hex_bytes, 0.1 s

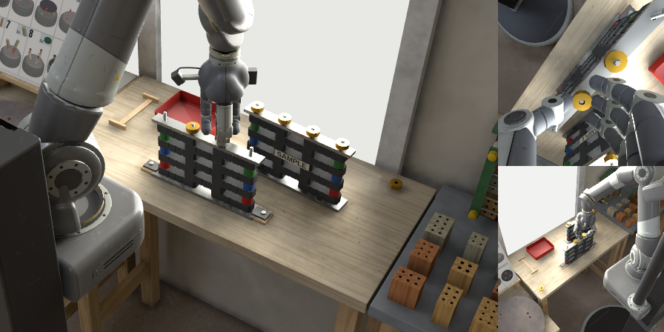R -2 948 1264, 0 100 1, -10 -1 100, 24, tips 0 -23 175, 30 20 177, 0 24 178, -30 19 177. Base. Camera 1975, 4 63 77, 100 -6 0

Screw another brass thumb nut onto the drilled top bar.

800809804804807A73EFD800800800800800800800800800800800800800800800
